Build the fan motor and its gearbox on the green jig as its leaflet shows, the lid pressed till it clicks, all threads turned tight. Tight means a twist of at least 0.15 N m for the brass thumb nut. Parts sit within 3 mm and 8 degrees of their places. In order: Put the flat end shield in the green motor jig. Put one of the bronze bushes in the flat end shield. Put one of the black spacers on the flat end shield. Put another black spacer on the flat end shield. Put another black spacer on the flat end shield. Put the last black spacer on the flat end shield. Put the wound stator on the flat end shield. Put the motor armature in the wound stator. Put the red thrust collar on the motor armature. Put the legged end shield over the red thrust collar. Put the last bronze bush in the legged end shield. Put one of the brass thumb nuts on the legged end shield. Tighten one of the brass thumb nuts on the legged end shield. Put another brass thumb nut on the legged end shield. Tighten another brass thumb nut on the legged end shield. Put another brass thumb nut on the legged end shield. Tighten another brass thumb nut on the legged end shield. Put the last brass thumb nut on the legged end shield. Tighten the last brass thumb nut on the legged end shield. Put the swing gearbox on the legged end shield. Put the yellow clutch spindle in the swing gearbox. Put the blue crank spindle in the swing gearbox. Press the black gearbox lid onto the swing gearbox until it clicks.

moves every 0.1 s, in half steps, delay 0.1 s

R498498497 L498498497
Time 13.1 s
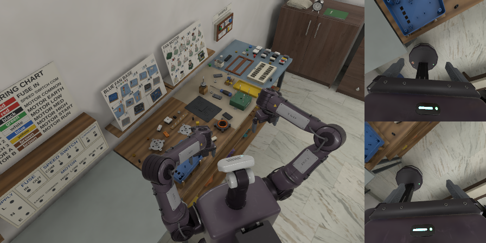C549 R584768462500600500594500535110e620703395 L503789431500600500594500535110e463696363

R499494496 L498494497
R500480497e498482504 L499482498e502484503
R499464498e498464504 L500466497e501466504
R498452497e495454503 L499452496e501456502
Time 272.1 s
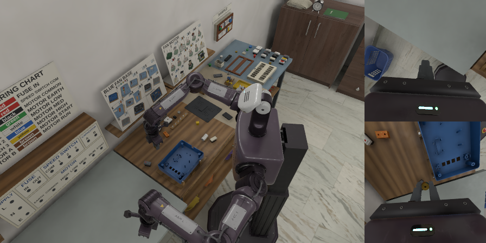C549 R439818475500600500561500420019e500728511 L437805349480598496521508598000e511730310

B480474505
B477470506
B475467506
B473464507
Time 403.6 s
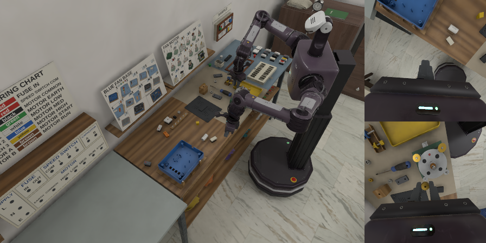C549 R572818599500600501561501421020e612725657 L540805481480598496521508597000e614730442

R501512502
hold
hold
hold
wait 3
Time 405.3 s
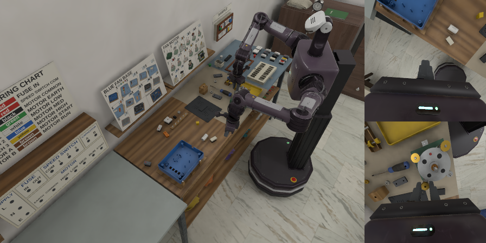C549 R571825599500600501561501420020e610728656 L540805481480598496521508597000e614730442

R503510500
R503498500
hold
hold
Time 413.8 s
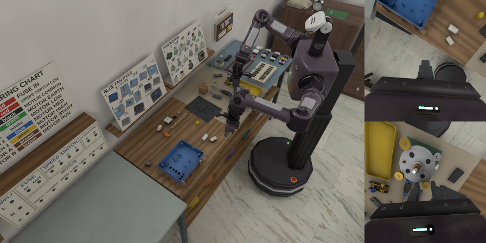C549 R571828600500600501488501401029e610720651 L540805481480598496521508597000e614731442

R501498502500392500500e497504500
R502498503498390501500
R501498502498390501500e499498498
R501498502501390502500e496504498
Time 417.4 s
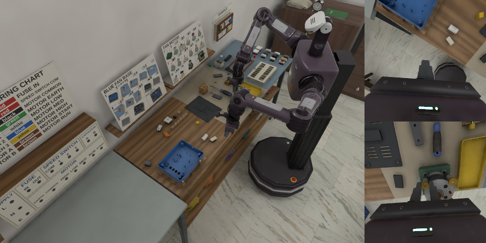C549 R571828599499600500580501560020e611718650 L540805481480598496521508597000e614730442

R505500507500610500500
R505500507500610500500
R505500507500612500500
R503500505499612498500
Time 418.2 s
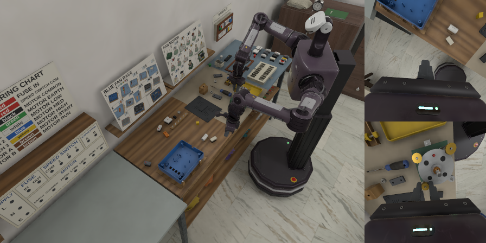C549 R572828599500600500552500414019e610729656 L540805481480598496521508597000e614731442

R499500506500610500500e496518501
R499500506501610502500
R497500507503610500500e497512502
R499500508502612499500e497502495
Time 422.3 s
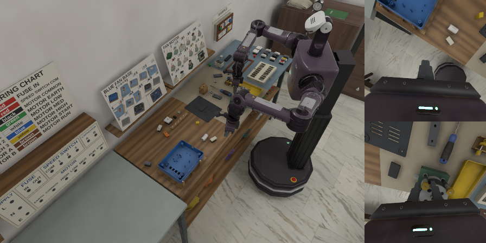C549 R571828599500600500524500597029e610740659 L540805481480598496521508597000e614730442

R505500504500398500500e501474494
R502500503500396500500
R501498502500396500500
R501498502500398500500e498478487
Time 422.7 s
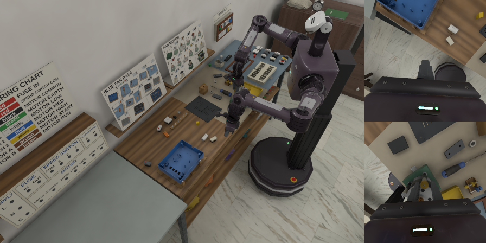C549 R571828600500600500442500581029e610732657 L540805481480598496521508597000e614730442

R503498500500398500500
R504498502500398500500
R504500502500398500500
R501500502498396501500
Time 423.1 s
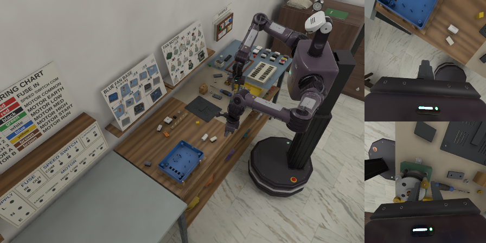C549 R571828600500600500401500517029e610727655 L540805481480598496521508597000e614731442

R501498502498396501500
R501498502500398500500
R504498502501398502500
R504500502501396502500e498478484
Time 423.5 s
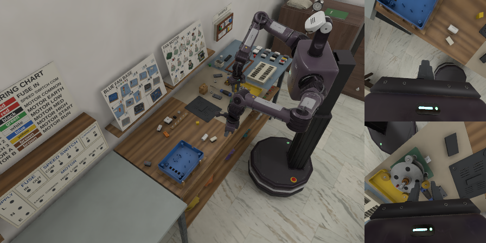C549 R571828600500600500418500443029e610724653 L540805481480598496521508597000e614731442

R503498500500396500500
R501498502500398500500e497490490
R501500502500398500500
R502500503500398500500e498498494
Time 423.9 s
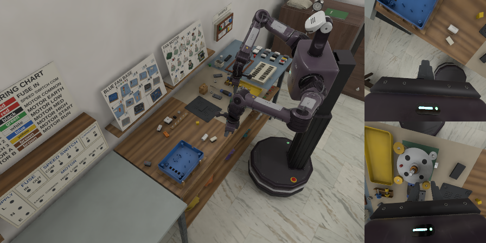C549 R571828600500600501473501404029e610720651 L540805481480598496521508597000e614730442

R502498503500398500500e499502498
R503498500500398500500e499508506
R503498500500398500500
R502500503500396500500e497504500
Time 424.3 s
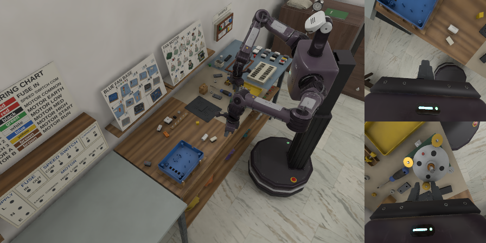C549 R571828600500600501557501418029e610720651 L540805481480598496521508597000e614731442

R501498502500396500500
R501500502500398500500e498504501
R503498500500398500500
R504498502500398500500e498508501
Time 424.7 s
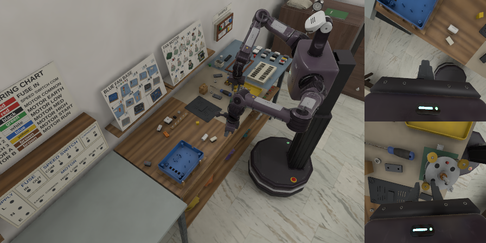C549 R571828600499600501596501473029e610720651 L540805481480598496521508597000e614730442

R504498502500396500500
R502500503500396500500
R501498502500398500500
R503498500500398500500
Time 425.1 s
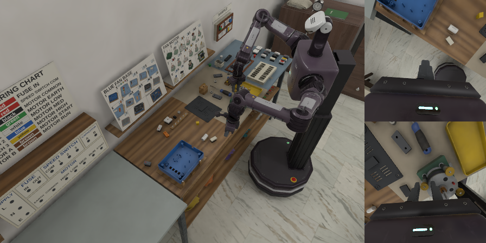C549 R571828600499600500582500557029e611718649 L540805481480598496521508597000e614731442

R503500500500400500500e502458462
R503500500500432500500e502458457
R501498502500474500500
R502498503500496500500
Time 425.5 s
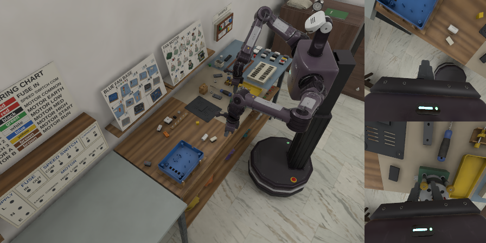C549 R571828599499600500538500592029e611711644 L540805481480598496521508597000e614730442

hold
hold
hold
R503498500500500500471
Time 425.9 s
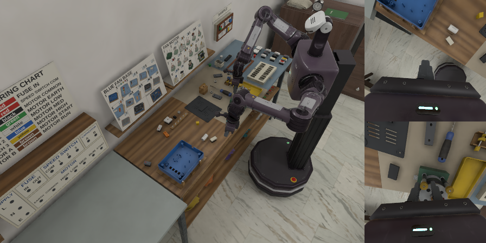C549 R571828600500600500536500593029e611710644 L540805481480598496521508597000e614730442

hold
hold
hold
R505500507
hold
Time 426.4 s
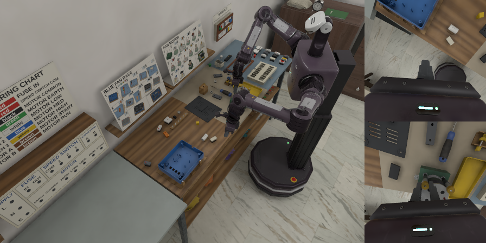C549 R571828599500600500536500593019e611711644 L540805481480598496521508597000e614730442

R505500507500518500500
R505500507500560500500
R505500507500596500500e493536525
R505500507500610500500e492548533
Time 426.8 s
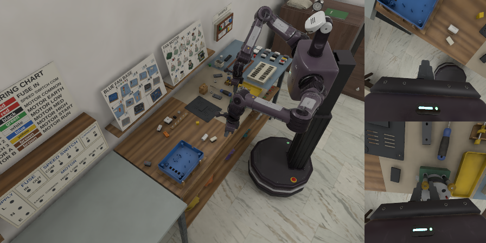C549 R571828599499600500554500584019e611712645 L540805481480598496521508597000e614730442

R505500507500610500500e491542526
R505500507500612500500e493534517
R505500507500612500500e495530513
R505500507500612500500e495528511
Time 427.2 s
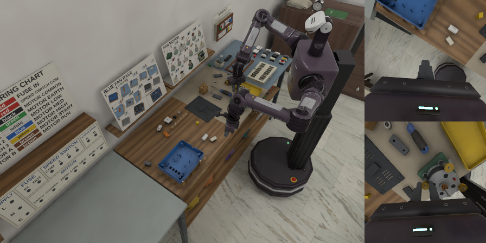C549 R571828599499600500600501508019e610721652 L540805481480598496521508597000e614730442

R505500507500612500500e495528511
R505500507500612500500e495528511
R503502508500610500500e496526508
R503502508499610498500e497520507
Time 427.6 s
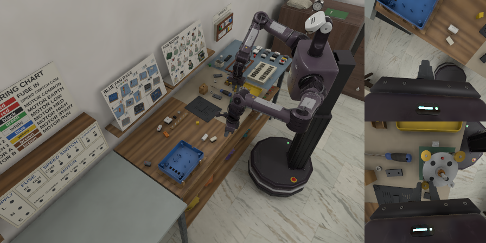C549 R571828599499600500579501439019e610726654 L540805481480598496521508597000e614730442

R503502508500612500500e497516502
R503502508502612499500e496518501
R503502508502612499500e496522505
R503502508502612499500e496524505
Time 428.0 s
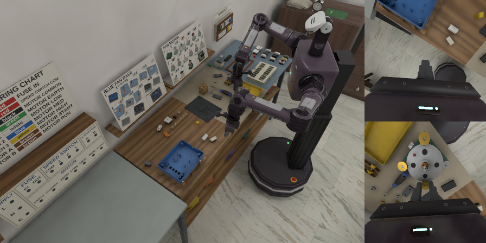C549 R571828599500600500499500400019e610730656 L540805481480598496521508597000e614731442

R503502508500612500500e497518502
R503502508500612500500e497512500
R503502508502612499500e497498495
R503502508502612499500e498498497
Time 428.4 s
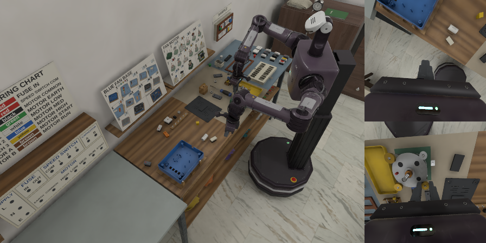C549 R571828599500600500425499434019e610732657 L540805481480598496521508597000e614730442

R503502508502612499500e497504495
R503502508502610499500e497500495
R503502508502610499500e497506500
R503502508502612499500e497500495
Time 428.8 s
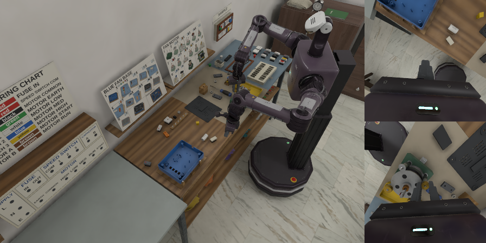C549 R571828599500600500401500510019e610733657 L540805481480598496521508597000e614730442

R503502508502612499500e498498497
R503502508500612500500e498508501
R503502508500612500500e498500497
R503502508500612500500e498500497
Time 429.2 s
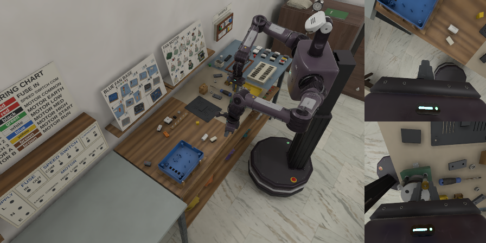C549 R571828599499600500441500581019e610732657 L540805481480598496521508597000e614730442

R505502507500612497500e496512498
R505502507499610498500
R505502507500594500500e499536508
R505502507500552500500e498528504
